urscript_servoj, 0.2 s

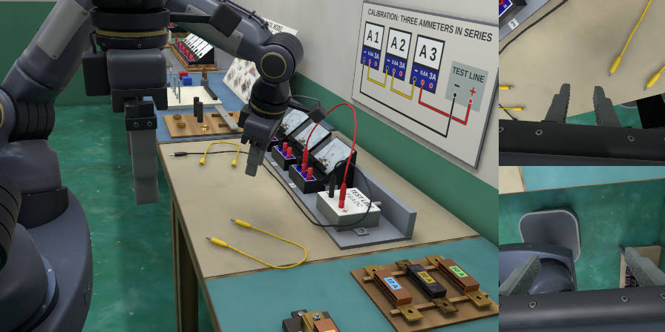R joints 6 -20 10 109 -17 91 3, 259 -282 283, 0 0 -100, 0 -100 0, 110. L joints -35 47 -12 77 -21 78 0, 492 57 116, -8 26 -96, -57 -80 -17, 30. Torso joints 445. Base. Camera 234 -734 479, 27 87 -40, 96 -28 3
servoj([0.0976, -0.3444, 0.1723, 1.9071, -0.2915, 1.5957, 0.0605]) # right
rq_move(0) # right
servoj([-0.6085, 0.8266, -0.2080, 1.3414, -0.3639, 1.3542, -0.0006]) # left
rq_move(185) # left
set_torso([0.445])
set_base([0.000, 0.000, 0.0000])

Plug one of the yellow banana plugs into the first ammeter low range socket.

servoj([0.0976, -0.3450, 0.1716, 1.9071, -0.2909, 1.5964, 0.0597]) # right
servoj([-0.6052, 0.9918, -0.1750, 1.1782, -0.3436, 1.5923, -0.0991]) # left
set_base([0.000, 0.000, -0.0002])
